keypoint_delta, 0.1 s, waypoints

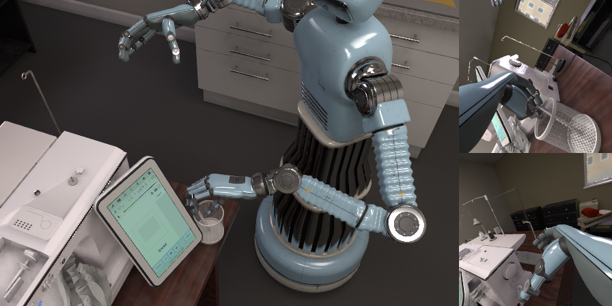R -193 761 950, -7 58 -81, -100 0 9, 108, tips 16 23 126, 25 155 127, 7 155 127, -11 156 122, -28 156 103. L -67 1071 712, -38 86 -34, 92 32 -22, 14, tips 16 -74 126, 25 -104 127, 7 -104 127, -11 -105 122, -28 -107 106. Camera 1947, 0 77 64, 100 0 0

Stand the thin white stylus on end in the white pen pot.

R500500500 L497499501504501498495498500t500501500i500499500m500500500r500500500l499499500
